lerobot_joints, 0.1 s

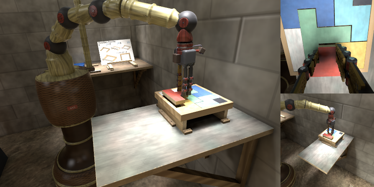R joints -34 50 26 30 0 74 135, 704 462 134, 0 0 -100, 98 -18 0, 43. Torso joints 183. Camera 1201 -7 411, -82 41 -40, 47 88 -6
{"j1.pos": -34.5, "j2.pos": 50.3, "j3.pos": 25.8, "j4.pos": 29.7, "j5.pos": -0.2, "j6.pos": 73.6, "j7.pos": 134.9, "grip.pos": 33, "t1.pos": 183.2}

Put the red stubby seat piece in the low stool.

{"j1.pos": -34.5, "j2.pos": 50.2, "j3.pos": 27.7, "j4.pos": 27.1, "j5.pos": -0.2, "j6.pos": 74.6, "j7.pos": 134.8, "grip.pos": 25, "t1.pos": 183.1}
